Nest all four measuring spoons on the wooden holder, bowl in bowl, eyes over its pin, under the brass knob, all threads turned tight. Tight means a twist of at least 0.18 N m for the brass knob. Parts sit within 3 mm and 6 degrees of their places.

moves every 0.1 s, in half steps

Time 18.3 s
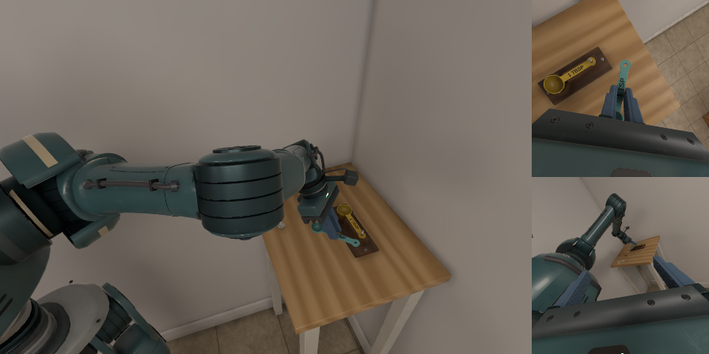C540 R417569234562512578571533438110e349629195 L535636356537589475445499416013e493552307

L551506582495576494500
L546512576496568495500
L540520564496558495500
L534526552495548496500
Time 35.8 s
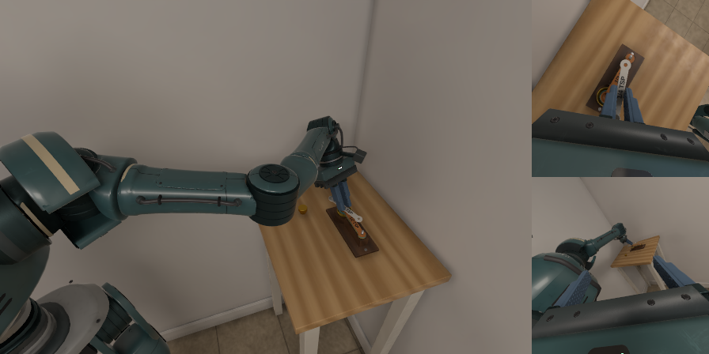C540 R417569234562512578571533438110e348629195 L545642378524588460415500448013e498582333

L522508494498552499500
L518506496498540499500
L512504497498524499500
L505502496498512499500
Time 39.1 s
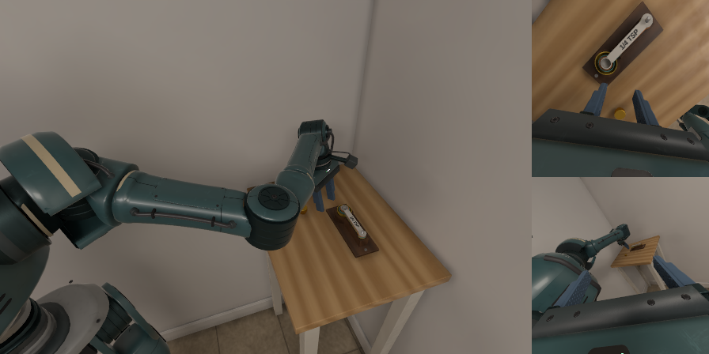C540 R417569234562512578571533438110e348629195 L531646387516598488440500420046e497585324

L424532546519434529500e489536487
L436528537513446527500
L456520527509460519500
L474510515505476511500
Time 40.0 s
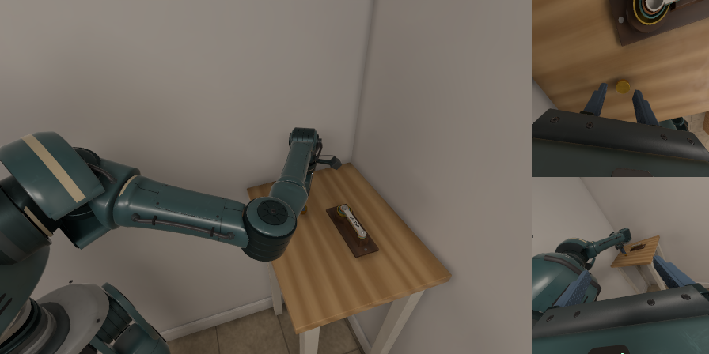C540 R417569234562512578571533438110e348629195 L518651395500600500476500403046e495592323

L499516494
L500524493
L501530496
L500526497
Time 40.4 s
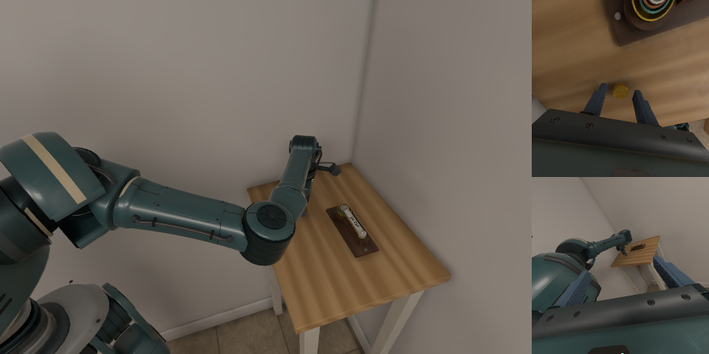C540 R417569234562512578571533438110e348629195 L518657393500600500476500403046e494594323

L500520500
L500510500
hold
L500500500500500500470
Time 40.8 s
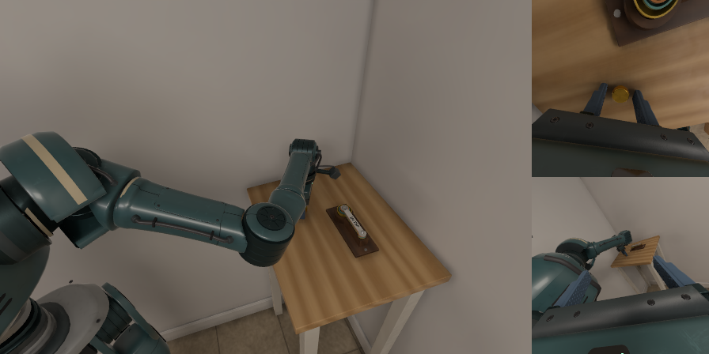C540 R417569234562512578571533438110e348629195 L518659393500600500476500403046e494595323

hold
hold
hold
hold
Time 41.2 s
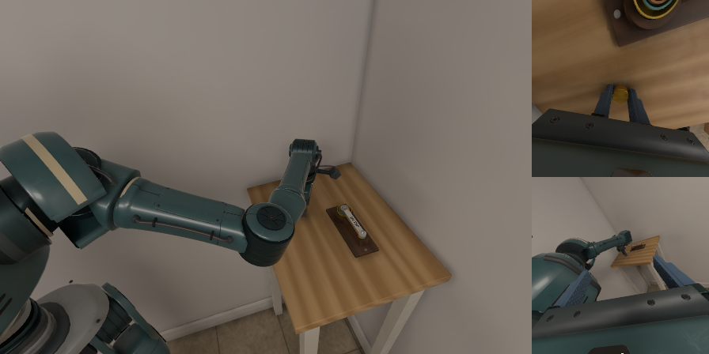C540 R417569234562512578571533438110e348629195 L518659393500600500476500403027e494595323

hold
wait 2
L500486500
L501470498500498500500
L505444494500494500500
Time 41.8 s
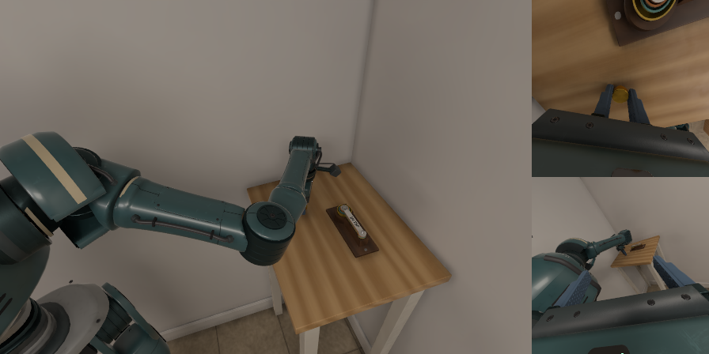C540 R417569234562512578571533438110e349629195 L518656393500600500476500403026e494593323

L513422485500484500500
L536424464502458501500
L558438441502430501500
L572468429500416500500
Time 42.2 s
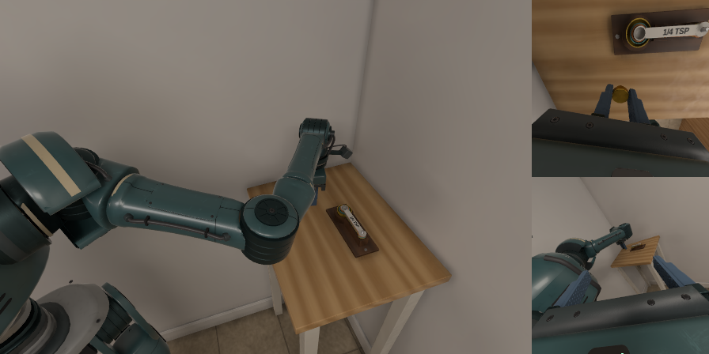C540 R417569234562512578571533438110e348629195 L525640386500600500507500400026e496584316

L576496424500410500500
L576508424502408501500
L574510426502410501500
L564512436500420500500
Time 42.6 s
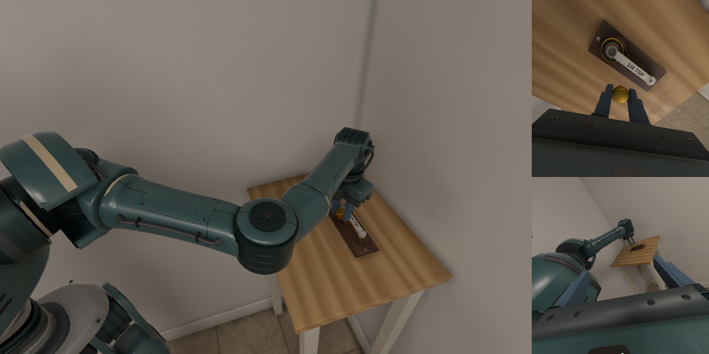C540 R417569234562512578571533438110e349629195 L542640369499600500569501427026e495580311

L552514449501434498500
L537512463501452498500
L525510476500470500500
L513506489498486499500
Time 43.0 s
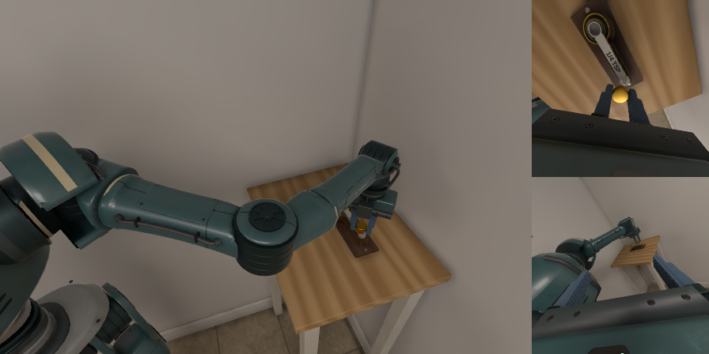C540 R417569234562512578571533438110e348629195 L551643360499600500591501458026e495580311

hold
hold
hold
L502502504
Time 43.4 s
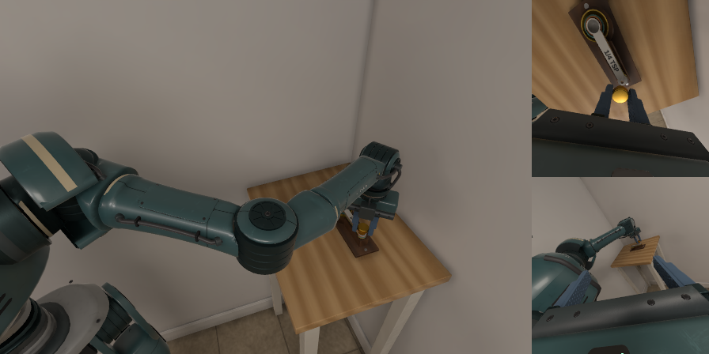C540 R417569234562512578571533438110e348629195 L552643360500600500591500459026e495580311

L504504508
L506506509
L506508509
L504508505
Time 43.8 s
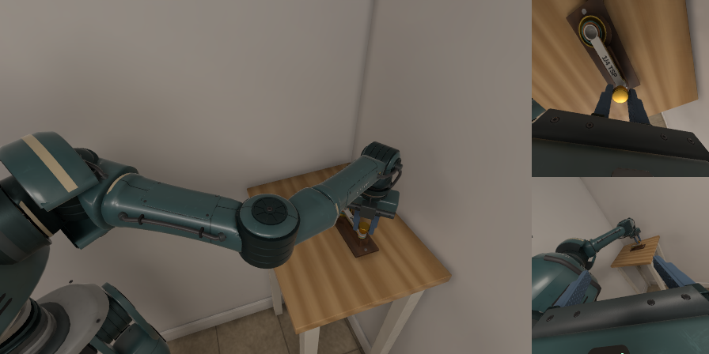C540 R417569234562512578571533438110e348629195 L553645362500600499591500459026e496581313

L502508501
L500508500
L500512500
L500516500502500501500
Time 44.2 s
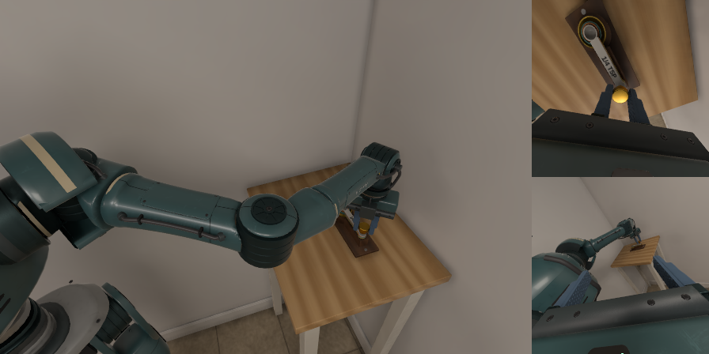C540 R417569234562512578571533438110e348629195 L553645361500600500591500459027e496581314

L500518500
hold
hold
L502516504
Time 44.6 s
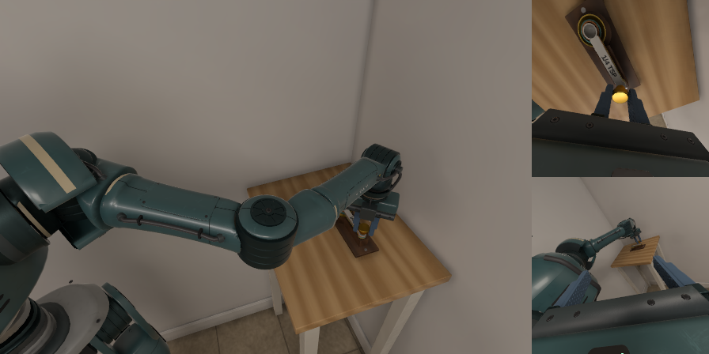C540 R417569233562512578571533438110e348629195 L553645361500600500591500459027e496581314

hold
L502514504
L501508506
L501502506
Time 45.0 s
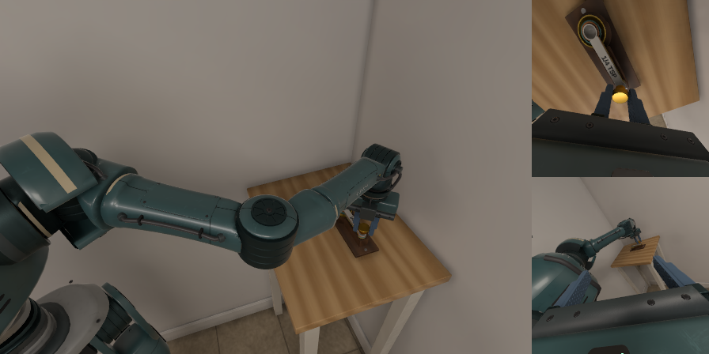C540 R417569234562512578571533438110e348629195 L553646362500600500591500459026e496581314

L500496503
L500486500
L500488500
hold
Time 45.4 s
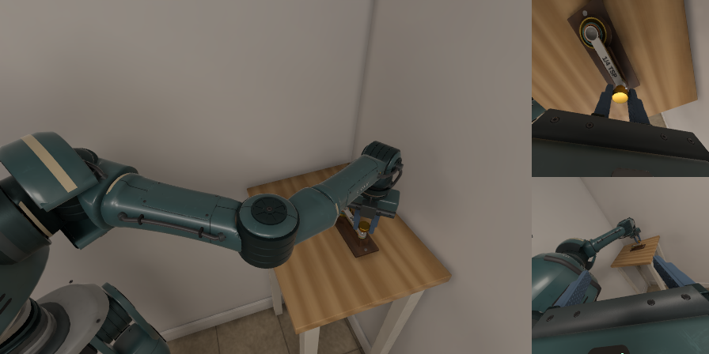C540 R417569234562512578571533438110e349629195 L553644362500600500591500459026e496581313

hold
hold
L500498500497500500500
L500500500493500502500
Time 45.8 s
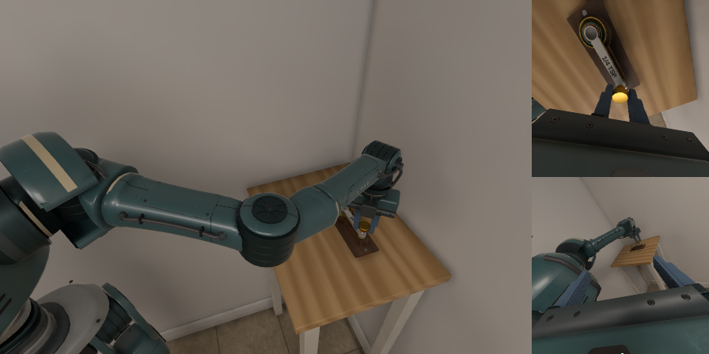C540 R417569234562512578571533438110e349629195 L553644362499600499591500459026e496580314

L500500500489500505500
L500500500488498506500
L500500500486498505500
L502500501486500505500
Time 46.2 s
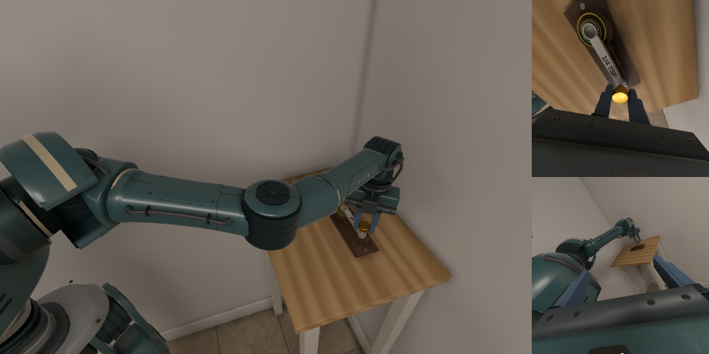C540 R417569234562512578571533438110e348629195 L553644362495599490591500460026e497579320

L502500501486500505500
L500500500489500505500
L500498500490500503500
L500498500493500502500
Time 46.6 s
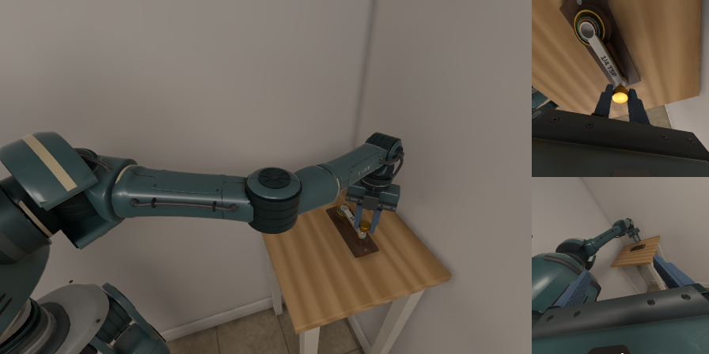C540 R417569234562512578571533438110e348629195 L553644362492598482591500460026e498579327

L500498500496500502500
L500500500
hold
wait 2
L500502500
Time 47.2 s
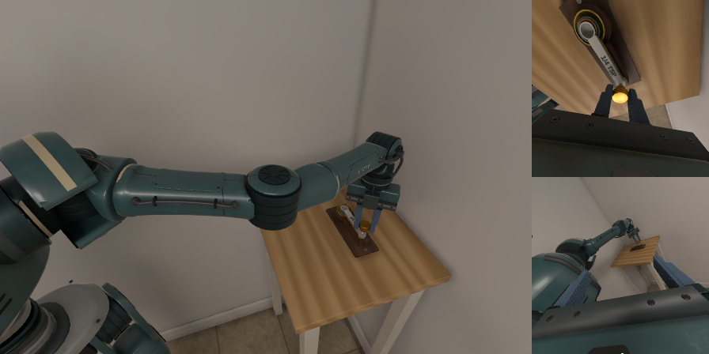C540 R417569234562512578571533438110e349629195 L553644362491598481591500459026e498578328

L498504499
L498506499
L500506500
L500508500
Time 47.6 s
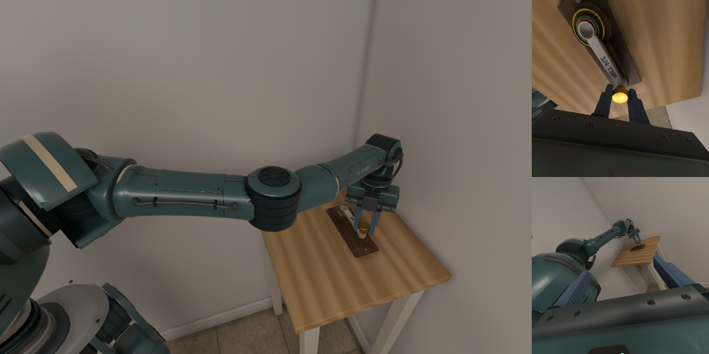C540 R417569234562512578571533438110e349629195 L553645362491598481591500459026e498579328

L500508500
L500508500
L500506500
L500500500
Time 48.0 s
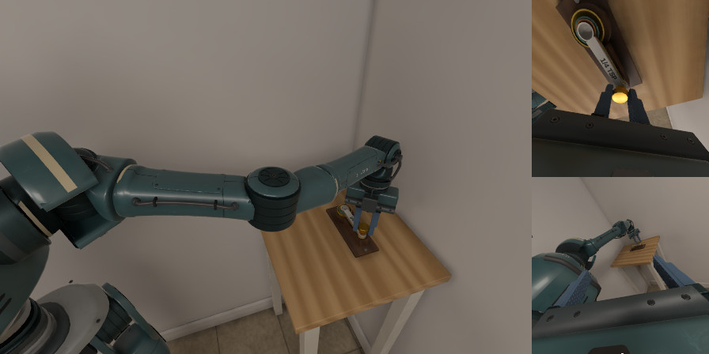C540 R417569234562512578571533438110e349629195 L553646362491598481591500459026e498580329

hold
hold
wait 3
L501500498500500500511
hold
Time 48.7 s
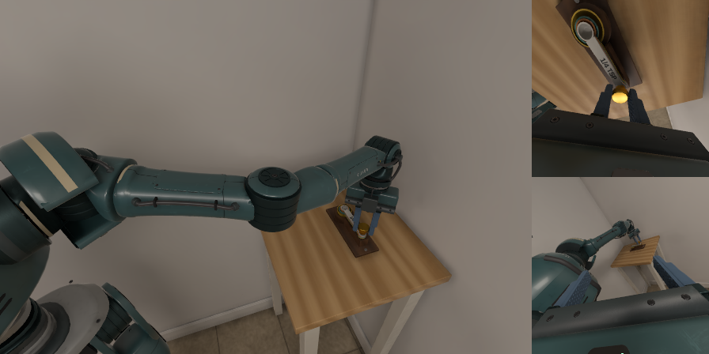C540 R417569234562512578571533438110e349629195 L553646362491598481591500459032e498580328

hold
hold
hold
L500500500503482500500
L500500500508460499500
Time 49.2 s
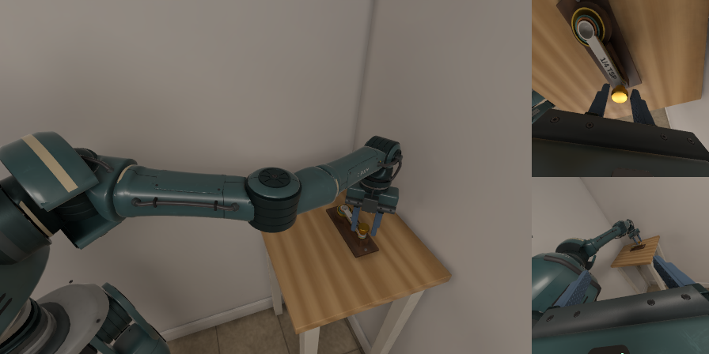C540 R417569234562512578571533438110e348629195 L553646362493598481593500464037e498580327

L501500498514434498500
L502500501520412500500
L500498503525402503500
L500498503522400507500
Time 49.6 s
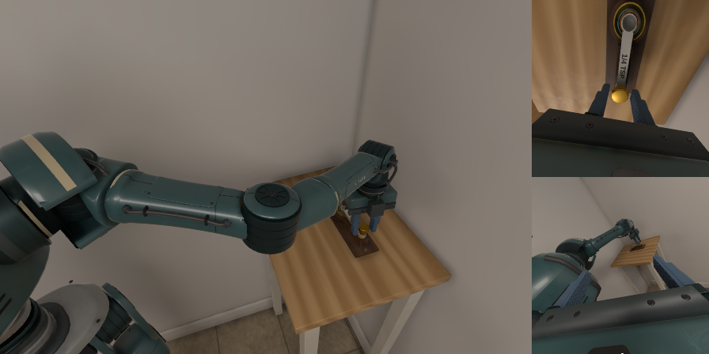C540 R417569234562512578571533438110e348629195 L553646362501600493597501525037e497579317

L499500502515398506500
L499502502508398503500
L500500500502398501500
L500500500500400500500
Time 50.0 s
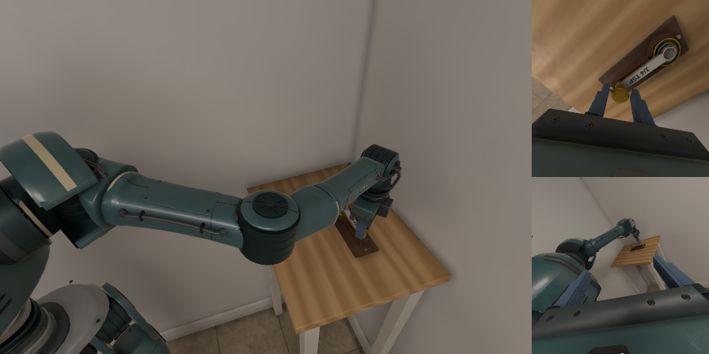C540 R417569234562512578571533438110e349629195 L553646362500600500551500586037e496579314

L500500500502416501500
L500500500502438501479
L500500500500464500500
hold
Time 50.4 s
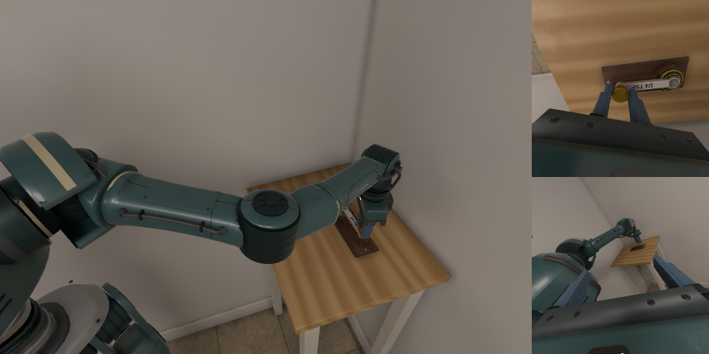C540 R417569234562512578571533438110e348629195 L553646362500600500505500600028e496579314

hold
hold
L500500500500518500500
L500500500500544500500
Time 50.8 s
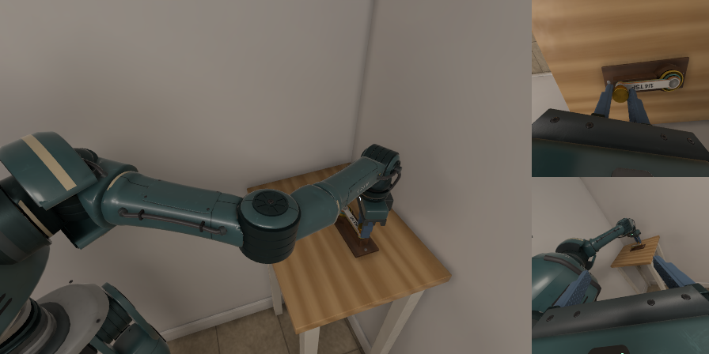C540 R417569234562512578571533438110e348629195 L553646362500600500510500600026e496579314

L500500500497572500500
L500500500497596500500
L500500500498608499500
L500500500498612499500e498510499
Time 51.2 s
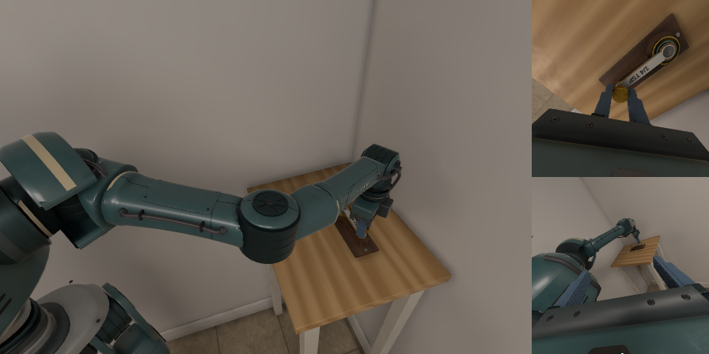C540 R417569234562512578571533438110e348629195 L553646362500600500570500572026e496579314

L500500500499612502500
L500500500499612502500
L500500500497612500500
L502500501498612499500
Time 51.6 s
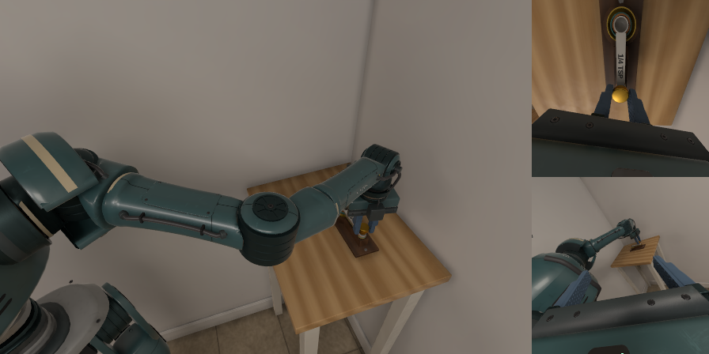C540 R417569234562512578571533438110e349629195 L553646362500600500600500495026e496581314

L502500501498610499500
L502500501500610500500
L502500501498610499500
L502500501498612499500
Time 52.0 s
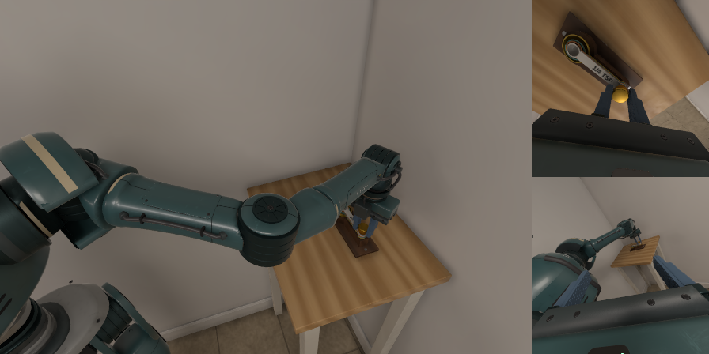C540 R417569234562512578571533438110e349629195 L553646362499600500563500422026e496581314

L502500501498612499500
L502500501498612499500
L503500500498612499500
L503500500496610499500e498512503
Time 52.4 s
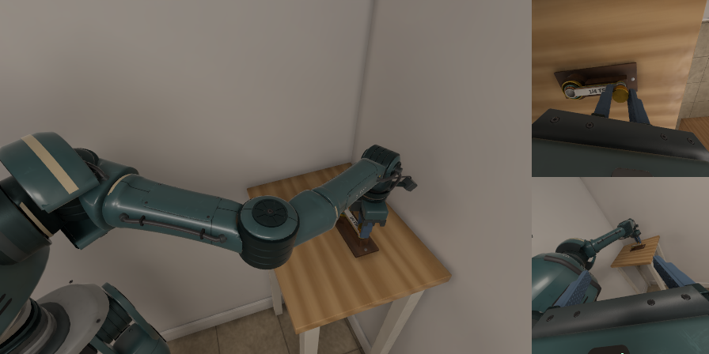C540 R417569234562512578571533438110e349629195 L553646362499600501482501402026e496582314

L503500500496610499500
L503502500498610499500
L503500500498612499500
L503500500497612500500
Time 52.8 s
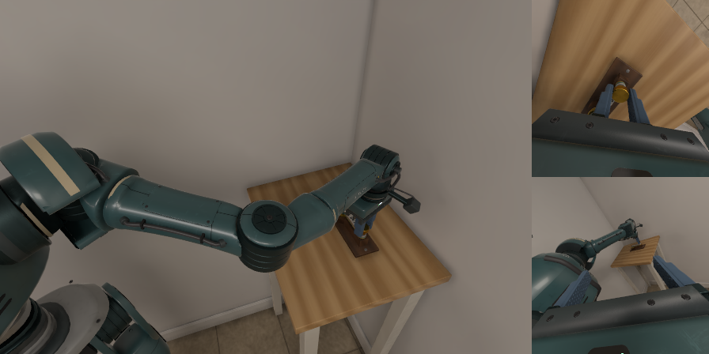C540 R417569234562512578571533438110e349629195 L553646362500600501415500448026e495585314

L503500500497612500500
L503500500498610499500
L501500498500592500500
L501500498500568500500
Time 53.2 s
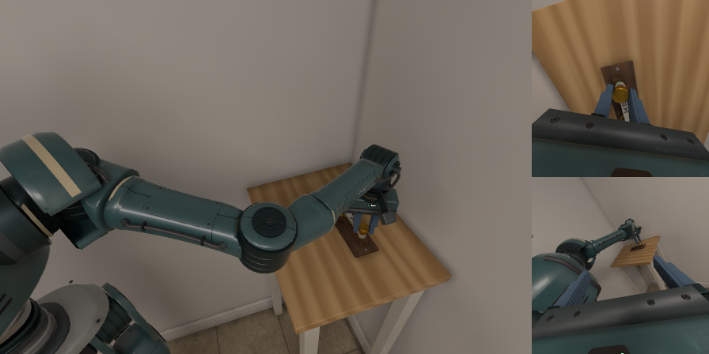C540 R417569234562512578571533438110e349629195 L553646362500600501403500524026e495586314

L501500498498540499500
hold
L501500498500502500500
hold
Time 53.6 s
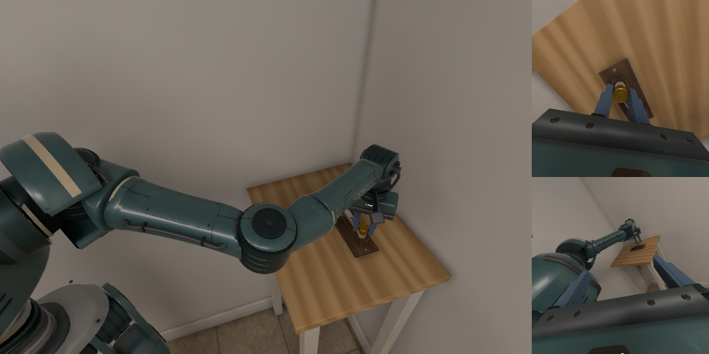C540 R417569234562512578571533438110e349629195 L553646362500600500409500541026e495586314

L501500498500500500511
hold
hold
hold
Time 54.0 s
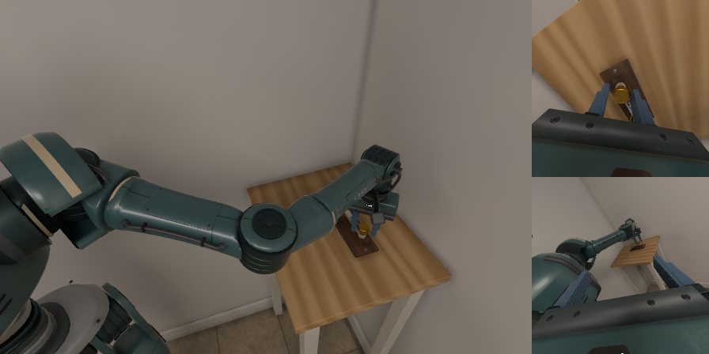C540 R417569234562512578571533438110e349629195 L553646362500600500409500541037e495586314

L499500502500498500500
L499500502500480500500
L500500500500456500500
L502500501500428500500
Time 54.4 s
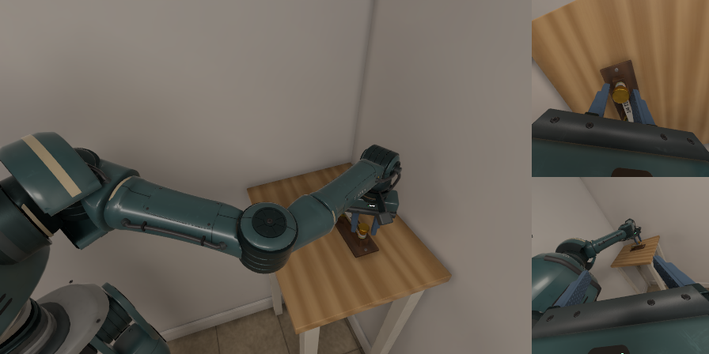C540 R417569234562512578571533438110e349629195 L553646362500600500402500518037e495586314

L500500500500404500500
L500500500502392501500
L500500500502388501500
L500500500503388500500
